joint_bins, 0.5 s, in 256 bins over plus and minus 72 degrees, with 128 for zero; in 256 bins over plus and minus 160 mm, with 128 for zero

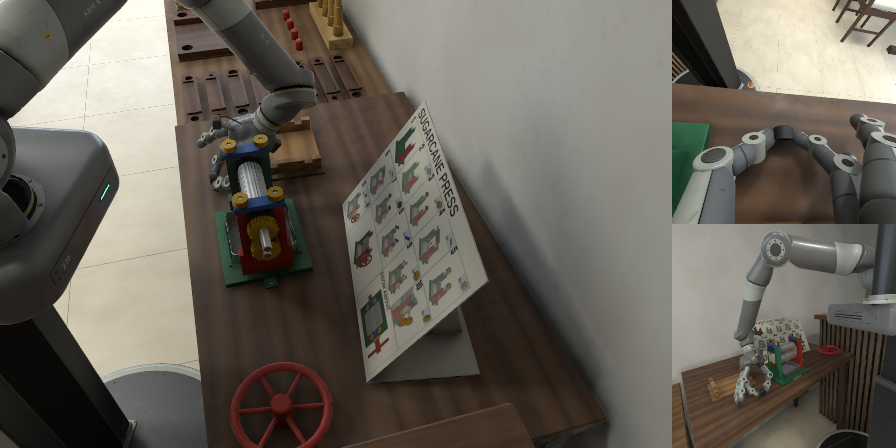R joints -73 71 -21 85 -101 -83 114, 191 465 26, -64 -11 -76, -31 94 13, 20, tips 0 -23 175, 30 95 176, 0 20 178, -30 95 176. Torso joints 884. Base. Camera 532 -427 845, -6 68 -73, 100 9 0

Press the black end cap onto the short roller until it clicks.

128 128 128 128 128 128 128 42 128 117 130 128 128 128 128 145 134 128 128 128 128 128 128 128
